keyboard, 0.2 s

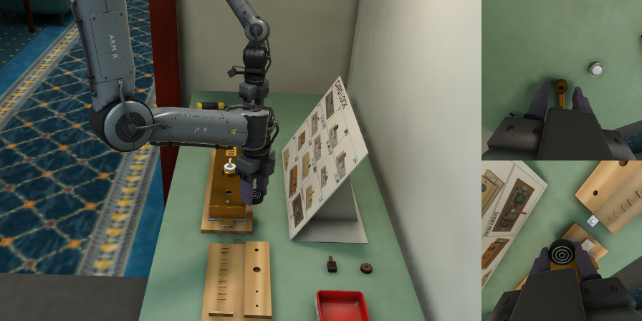R 50 756 1014, 0 100 0, -66 0 -75, 46. L 58 796 1514, 0 100 0, -70 0 -71, 44. Base. Camera 849, 1 54 84, 100 -2 0

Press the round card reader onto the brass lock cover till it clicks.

R> a33 r4 w27 x8
